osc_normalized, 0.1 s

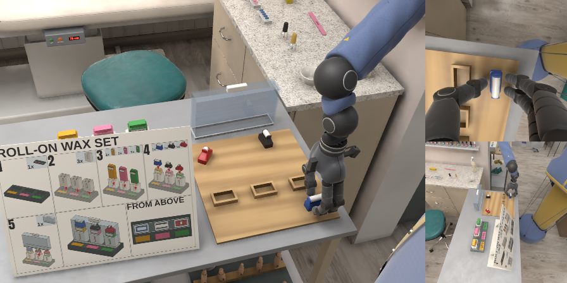R 433 -247 899, -3 1 -100, -90 43 3, 34, tips 0 -29 177, 15 27 178, -15 28 178. Base. Camera 119 511 1831, 48 -53 -70, -71 -71 5

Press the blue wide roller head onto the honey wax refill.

[0.001, -0.001, -0.010, 0.000, 0.000, 0.000, 0.81, 0.000, 0.020, -0.009, 0.000, -0.014, -0.006, 0.000, -0.011, -0.006, 0.000, 0.000, 0.000]
